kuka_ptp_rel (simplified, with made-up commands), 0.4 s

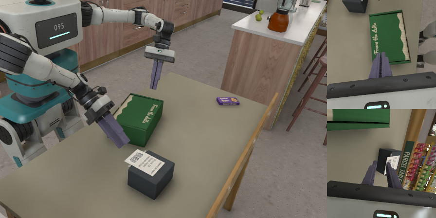R joints 106 23 -132 124 -150 74 37, 516 -122 912, 77 -3 -64, 64 -5 77, 30. L joints 76 64 -72 107 -77 73 -37, 463 199 977, 11 -48 -87, -98 -21 0, 3. Torso joints 373. Base. Camera 919 -759 1543, -32 78 -54, 89 44 10

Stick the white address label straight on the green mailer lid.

R: PTP_REL {A1 -2.10, A2 0.42, A3 -2.14, A4 -0.21, A5 -5.36, A6 3.69, A7 2.54}
L: PTP_REL {A1 0.05, A2 -0.02, A3 0.02, A4 0.00, A5 0.01, A6 0.05, A7 0.04}
L: GRIP(6.6)
